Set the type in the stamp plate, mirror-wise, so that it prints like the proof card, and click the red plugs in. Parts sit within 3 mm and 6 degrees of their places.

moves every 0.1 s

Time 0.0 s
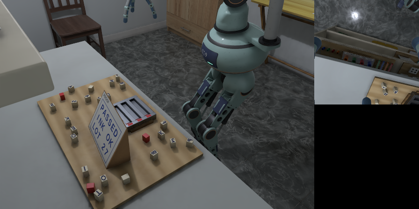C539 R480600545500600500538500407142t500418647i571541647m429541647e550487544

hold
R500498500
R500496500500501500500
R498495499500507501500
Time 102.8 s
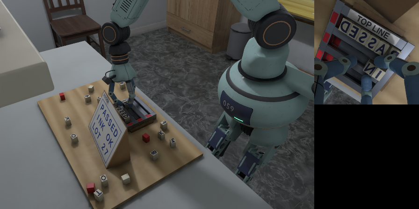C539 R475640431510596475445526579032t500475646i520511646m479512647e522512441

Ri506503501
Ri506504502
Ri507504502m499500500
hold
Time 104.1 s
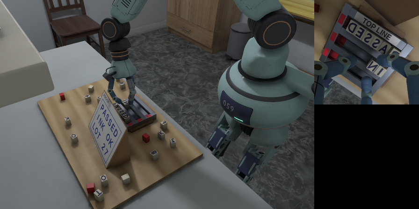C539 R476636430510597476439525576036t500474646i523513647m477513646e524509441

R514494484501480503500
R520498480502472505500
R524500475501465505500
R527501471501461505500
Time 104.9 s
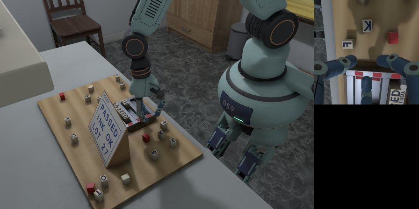C539 R498637408515599493403513480036t500474646i522513647m477513646e534503425

R524503476500466501500
R520504479499471500500
R516504483500477499500
R512504487500482499500
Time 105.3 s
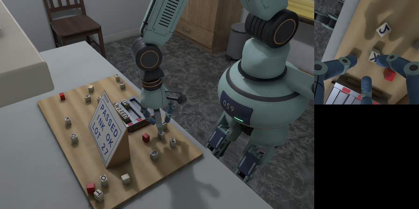C539 R506638400516599500420513442036t500474646i522513647m477513646e538502418

R508505492499489499500
R504505497500495500500
R501503499500498500500
hold
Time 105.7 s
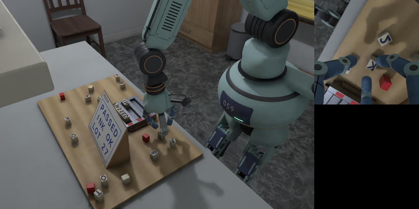C539 R508640398516599501425513436036t500474646i522513647m477513646e538503416

hold
R500505500500499500500
R500510500499498500500
R500512500
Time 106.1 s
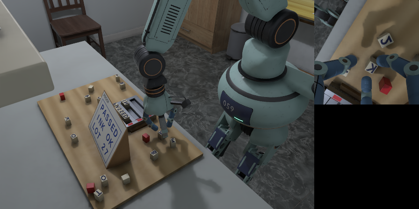C539 R508643398516599500426512434036t500474646i522513647m477513646e536505416

R500510501
R500506500
hold
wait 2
Ri497498501m503498501
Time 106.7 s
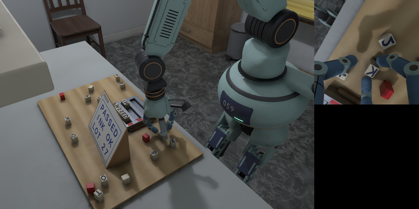C539 R508645398516599500426512434036t500474646i522513647m477513646e534506415

hold
hold
Ri496497499m504498500
Ri496497499m504498500
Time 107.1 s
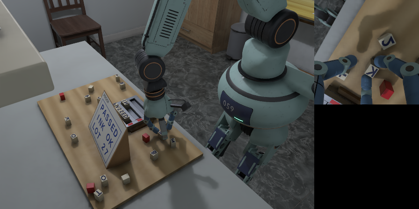C539 R508645398516599500426512434031t500474646i519511647m480511647e534506415

Ri496497499m504498499
hold
Ri497499500m504498499
Ri495499499m505498499
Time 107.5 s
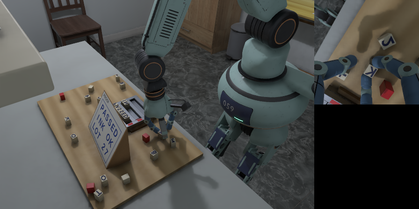C539 R508645398516599500426512434026t500475646i517509647m483509647e534506415

hold
Ri493499498m506499499
Ri493500498
Ri492500497m507500497
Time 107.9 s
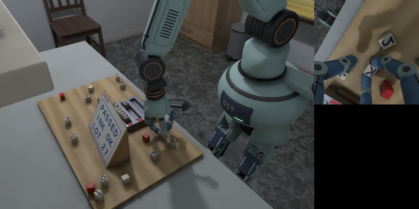C539 R508645398516599500426512434025t500475646i516509647m483509648e534506415

R501498500
R500495501501500501500
R498488503501503501500
R495482505501509501500
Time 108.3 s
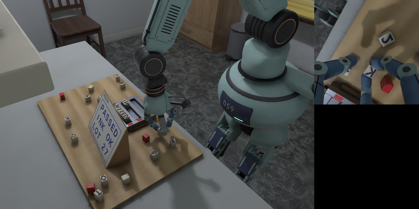C539 R507641399515599500423512437025t500475646i515509647m483509647e536504416

R489483511501519501500
R482487518502529502500
R477492523502537502500
R474494525502542502500
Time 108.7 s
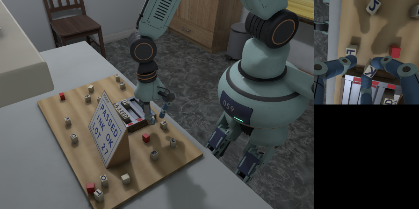C539 R499636407512599496403511480025t500475646i515509647m483509647e537501422

R474496525501543502500
R475497526501543502500
R475498526500543501500
R476499524499540500500
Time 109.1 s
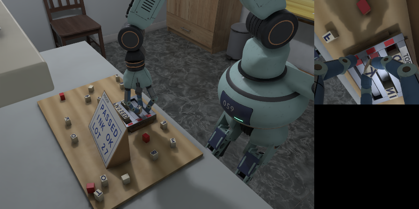C539 R488635418506599491410510543025t500475646i515509647m483509647e534502429

R479500521499536499500
R482501519499531499500
R485503515499524500500
R489504511499518500500
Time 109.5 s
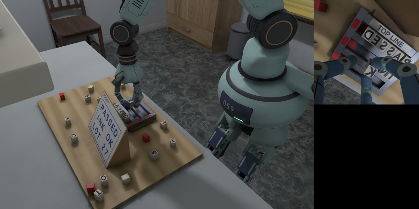C539 R480635425503599487435512575025t500475646i515509647m483509647e531504434

R494506506500511500500
R497506502
R499504500500501500500
hold
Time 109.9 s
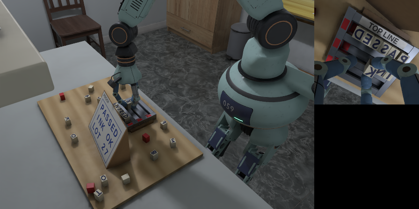C539 R478637426502599487443512581025t500475646i515509647m483509647e529506435

hold
R501500500
hold
R500502500500500501500
R499504499
R499505500
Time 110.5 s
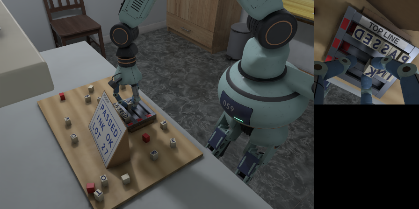C539 R479638426501599487443512581025t500475646i515509647m483509647e528506435

R499504501
R498503502
R498502502
R498502502
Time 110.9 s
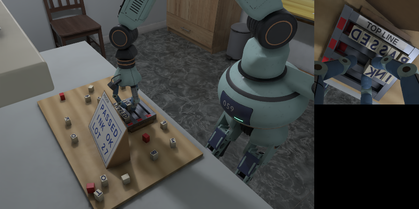C539 R478640427501599487443512581025t500475646i515509647m483509647e527507435

R499502502
R500502501
R500502501
R499502501
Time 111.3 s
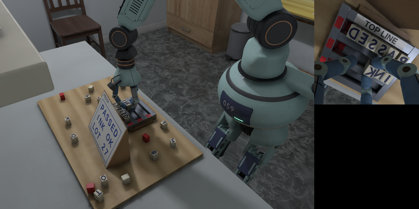C539 R477641427501599487443512581025t500475646i515509647m483509647e526508436

R499502500
hold
hold
hold
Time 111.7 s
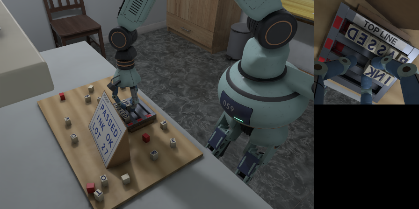C539 R477641427501599487443512581025t500475646i515509647m483509647e526508436

Ri503502499m497502499
hold
hold
Ri503502500m496502500
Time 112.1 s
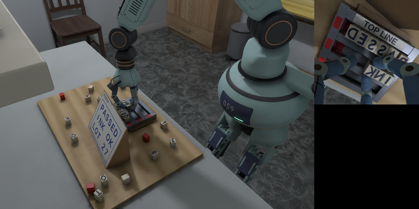C539 R477641427501599487443512581029t500475646i517510646m481511646e526508436

Ri505503501m497502501
Ri506503502m498501501
Ri507503502
R500501500i507503502
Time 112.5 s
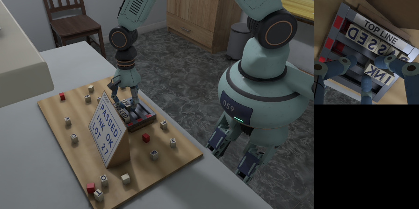C539 R477641428501599487443512581033t500475646i519512646m478512647e526508436

Ri508502502
hold
hold
Ri508501502
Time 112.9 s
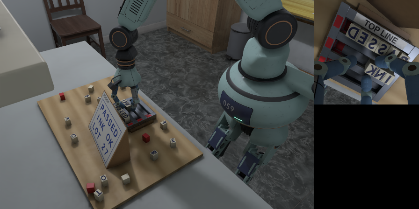C539 R478641428501599487443512581033t500475646i520512646m478512647e526508436

hold
hold
R499500500i503502500m500501499
R499498499
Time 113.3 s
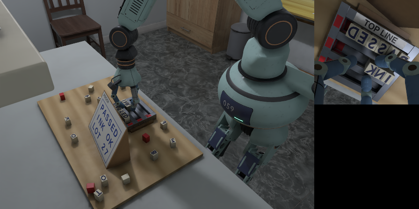C539 R477641428501599487443512581034t500475646i521512646m478512647e526508436

R499494499i503502501
R500489500i503502501
R499483500i502501501
R499478497i500499500
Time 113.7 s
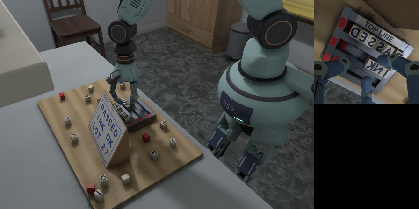C539 R477635427501599487443512581036t500474646i523514647m478513646e529505436

R501472489i499499500
R506469480
R517478466500501500500
R527492455500502500500
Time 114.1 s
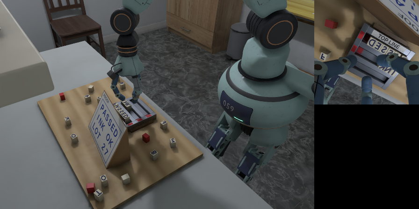C539 R482625416501599487444511582035t500474646i522513647m478513646e538498432

R535500452499502500500
R538504455499502501500
R539507455
R539509454499501500500
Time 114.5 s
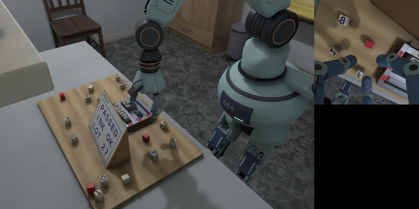C539 R499627396499599487446511583035t500474646i522513647m478513646e546495424

R532511451498502500500
R522512449
R506513446499502500500
R489514446499502500500
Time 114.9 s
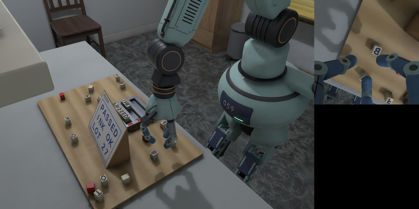C539 R506632373498599486448511585035t500474646i522513647m478513646e547498413

R473513453
R463511462499501500500
R461509471
R464508478499501501500
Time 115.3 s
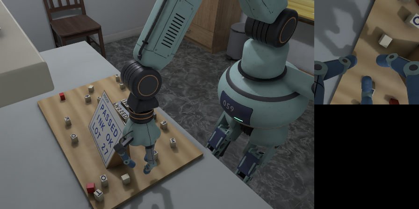C539 R491637357498599486449512585035t500474646i522513647m478513646e538509403

R471507484
R477507489
R486507494
R494506497
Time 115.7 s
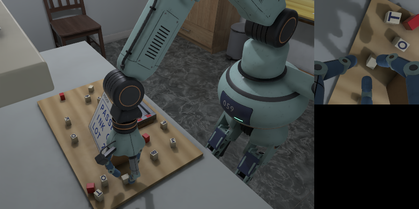C539 R483640353498599485450512586035t500474646i522513647m478513646e533517400

R498503499
hold
hold
R500505500499501500500
R500510500
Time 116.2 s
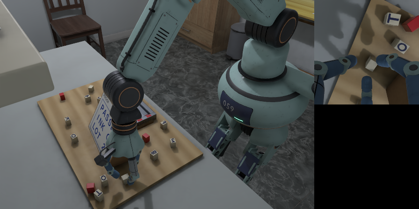C539 R483640352497599485450512586035t500474646i522513647m478513646e532518400

R500512500499501500500
R500510500
R500506500
hold
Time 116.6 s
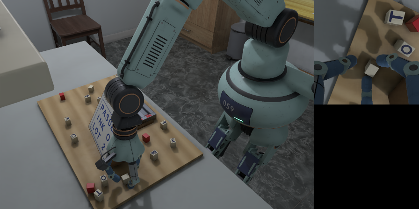C539 R482645352497599484451513586035t500474646i522513647m478513646e531520399

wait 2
Ri497499501m503498501
hold
Ri497498501
Ri496497499m503498500
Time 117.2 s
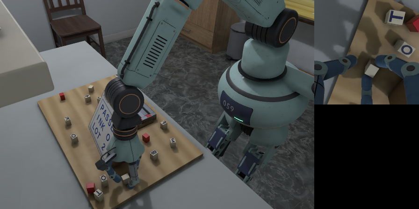C539 R482645352497599483451513586032t500474646i520512648m480512647e531520399

Ri495497499m504498500
Rm504497499
hold
Ri496498499m504498499
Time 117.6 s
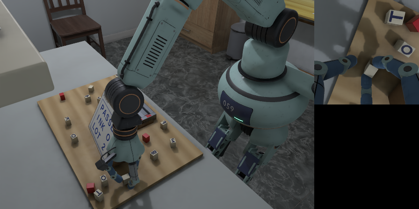C539 R482645352497599483451513586027t500475646i517509647m483509647e531520399

Ri495498498m505498499
Ri494498498m505499499
Ri493499498m506499498
Rm507500498
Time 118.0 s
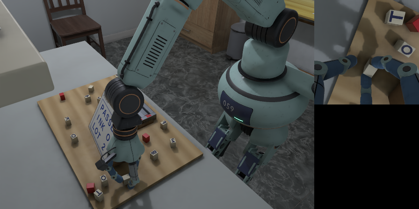C539 R482645352497599483451513586025t500475646i516508647m483509647e531520399

Ri493500498m508500497
R500498500
R501494500501499500500
R506488502
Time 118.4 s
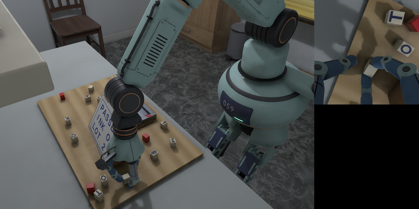C539 R483645352497599484451513586025t500475646i516508647m484509647e531519399

R512483505
R524483511
R536486518
R544489526501499500500
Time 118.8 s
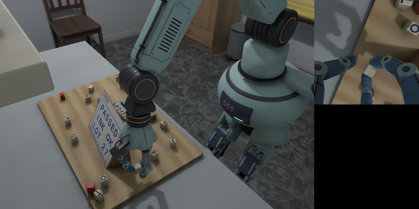C539 R493637357497599484450512586025t500475646i516508647m484509647e538510403

R545491534501498499500
R536492545501498499500
R521493554501498499500
R499495556501498498500
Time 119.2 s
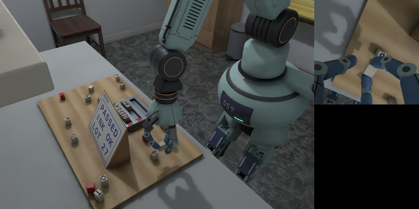C539 R508634376498599485448512584025t500475646i516508647m484509647e547498413

R479496556501498498500
R466498552501498499500
R461498549501498499500
R460499547501498499500
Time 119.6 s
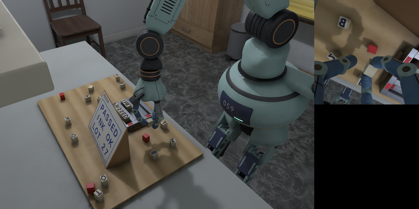C539 R496632399500599485445513583025t500475646i516508647m484509647e541498423

R462500546501498500500
R470503542
R478504537502499500500
R487508529
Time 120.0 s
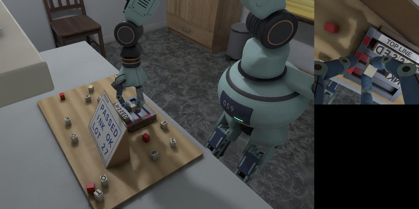C539 R482633418501599486444512582025t500475646i516508647m484509647e533502431

R494512520501499500500
R499512510
R500509503
R500505500
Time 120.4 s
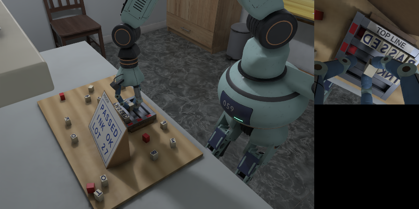C539 R481638423502599487443512581025t500475646i516508647m484509647e530505434

R500501500
hold
hold
hold
R499502501499501500500
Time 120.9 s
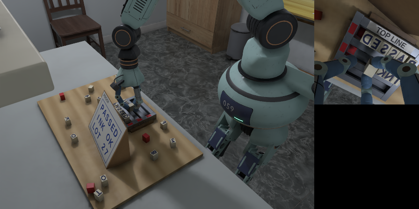C539 R481638423501599487443512581025t500475646i516508647m484509647e530505433

R498504501499502500500
R498505501
R499504501
R500504501
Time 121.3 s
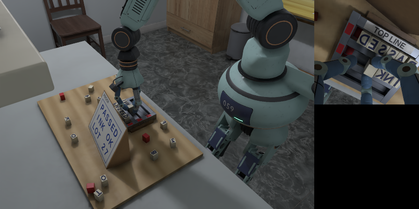C539 R480640424501599486444512582025t500475646i516508647m484509647e528506434

R499503501
R499502502
R499502502
R499502501
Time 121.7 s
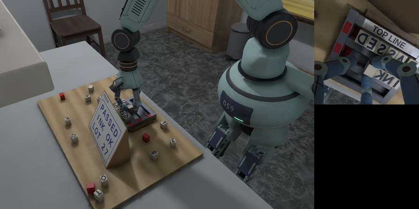C539 R480641424501599486444512582025t500475646i516508647m484509647e527507434

hold
R500501500
hold
hold
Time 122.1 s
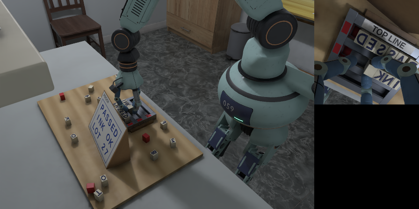C539 R480642424501599486444512582025t500475646i516508647m484509647e527507434

hold
Ri503502499m497502499
hold
hold
